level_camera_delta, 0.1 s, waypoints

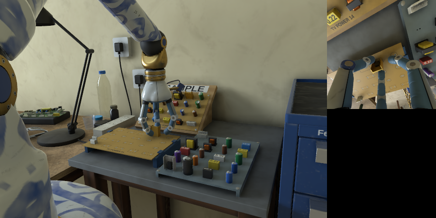R -27 239 702, 0 100 0, 11 0 -99, 36, tips 0 -26 147, 22 13 146, -23 13 147. Base. Camera 277, -1 24 97, 100 5 0

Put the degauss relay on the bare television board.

R510480500500501500501t500501500i500500501m500500500 B500500500
